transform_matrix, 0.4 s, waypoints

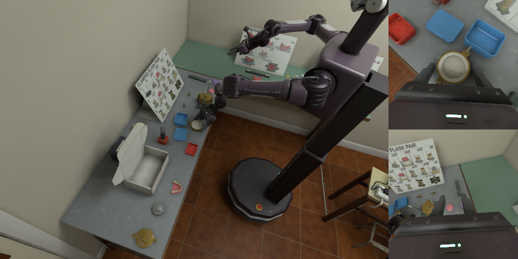R 615 -121 325, 74 18 -64, 23 -97 0, 39. L 525 268 22, 29 49 -82, 86 -50 0, 92. Base. Camera 69 993 1039, 35 -52 -78, -77 -64 8
right matrix: 0.627 0.228 0.745 0.615 0.144 -0.974 0.176 -0.121 0.766 -0.003 -0.643 0.325; gripper: 0.039
left matrix: 0.413 0.864 0.288 0.525 0.709 -0.503 0.494 0.268 0.571 0.000 -0.821 0.022; gripper: 0.092
base: 0.000 0.000 0.000

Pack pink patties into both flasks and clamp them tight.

right matrix: 0.627 0.228 0.745 0.614 0.145 -0.974 0.176 -0.122 0.766 -0.003 -0.643 0.325
left matrix: 0.483 0.777 0.403 0.506 0.616 -0.629 0.474 0.251 0.622 0.019 -0.783 0.053; gripper: 0.088
